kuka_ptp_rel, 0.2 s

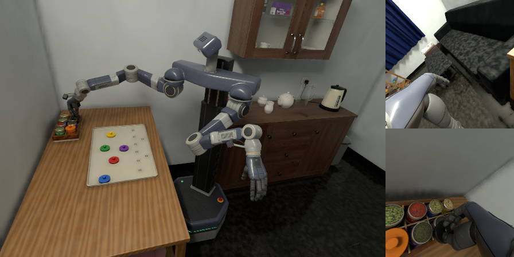R joints 78 95 -106 51 70 -66 71, 406 -745 111, 0 1 -100, -1 -100 -1, 9, tips 15 34 124, 25 58 126, 6 59 125, -10 43 56, -22 42 51. L joints -20 61 66 116 -46 -94 -36, 421 415 146, 0 -1 -100, -77 -64 0, 96, tips 15 12 123, 21 -106 124, 4 -106 125, -13 -107 122, -28 -104 102. Torso joints 517. Base. Camera 1164 498 817, -77 -39 -50, -50 86 9

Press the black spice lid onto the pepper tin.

R: PTP_REL {A1 -2.59, A2 -1.96, A3 0.31, A4 -6.72, A5 0.03, A6 1.33, A7 -3.07}
R: GRIP(0.0)
L: PTP_REL {A1 0.04, A2 0.01, A3 0.02, A4 0.05, A5 0.04, A6 -0.04, A7 -0.07}
